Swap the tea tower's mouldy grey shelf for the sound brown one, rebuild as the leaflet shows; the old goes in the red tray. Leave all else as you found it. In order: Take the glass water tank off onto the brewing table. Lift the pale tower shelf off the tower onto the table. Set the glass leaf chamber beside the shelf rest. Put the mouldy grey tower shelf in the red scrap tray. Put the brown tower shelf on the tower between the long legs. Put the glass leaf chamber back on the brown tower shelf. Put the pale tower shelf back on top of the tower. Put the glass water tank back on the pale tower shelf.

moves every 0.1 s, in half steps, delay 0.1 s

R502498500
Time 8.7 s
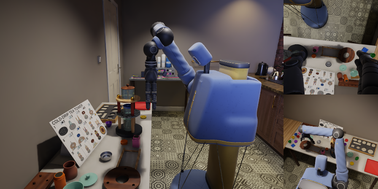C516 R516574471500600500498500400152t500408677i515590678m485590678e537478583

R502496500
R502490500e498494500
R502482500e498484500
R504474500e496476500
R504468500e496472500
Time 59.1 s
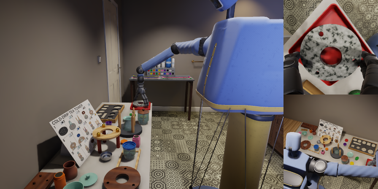C516 R502656704500600500565500424152t500399671i515599672m485599672e594510701

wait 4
R502494498
hold
hold
hold
R502496498
R502500498
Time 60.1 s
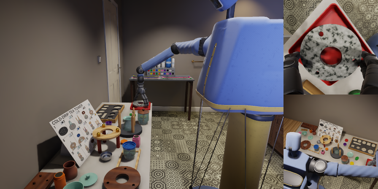C516 R501656703500600500565500424152t500399671i515599672m485599672e594510701

R502504500e492512498
R502506500e494516498
R504506498
R502504498
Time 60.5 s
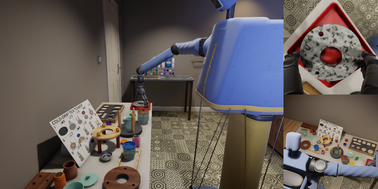C516 R502658704500600500565500424152t500399671i515599672m485599672e594512701

R502504498
R500506496
R502506496
R502506498
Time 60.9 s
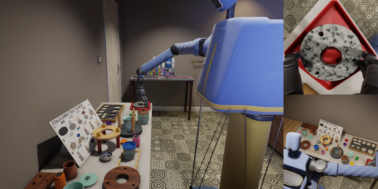C516 R502661704500600500565500424152t500399671i515599672m485599672e593513701

R502506500
R502506498
R502504498
R502504498
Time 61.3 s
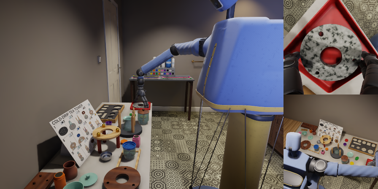C516 R502663704500600500565500424152t500399671i515599672m485599672e592514700

R502504498
R502502498
R502502498
R502502498
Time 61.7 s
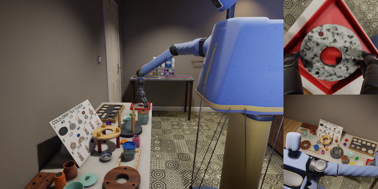C516 R502664704500600500565500424152t500399671i515599672m485600672e591514700

R502494498
hold
hold
hold
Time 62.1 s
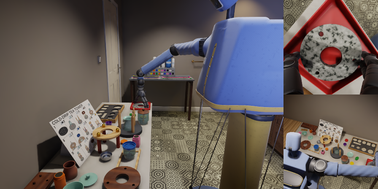C516 R502664704500600500565500424152t500399671i515599672m485600672e591514700

R502496498
hold
Rt500518507i500485506m500488505
Rt500508504i500493503m500495502
Rt500499500i500501500m500501500
Rt500498499i500502499m500502499
Rt500497498i500503498m500503498
Rt500497497i500504497m500504497
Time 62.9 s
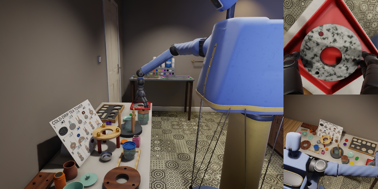C516 R502664704500600500565500424152t500397670i515601672m485601672e591514700

Rt500495496i500505496m500505496
Ri500505496m500505496
Rt500497498
Rt500498499
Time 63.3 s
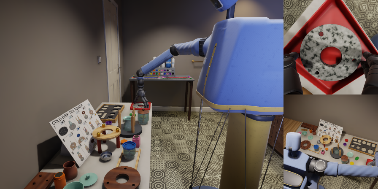C516 R502664704500600500565500424152t500392666i515606668m485606668e592514700

hold
hold
R502482498
R502462498
R502432498
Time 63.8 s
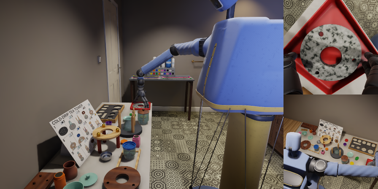C516 R502662704500600500565500424152t500391665i515608667m485608667e594513701

R500406494
R501392486
R500388474500498500500
R497396454
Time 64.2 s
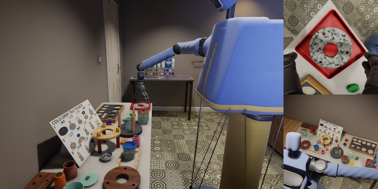C516 R502643702499600500565501424152t500391665i515608667m485608667e603510703

R494410432500498498500t500497498i500503498m500503498
R494430411500496496500
R492448397t500498498e476486496
R493468389500496498500e466486494
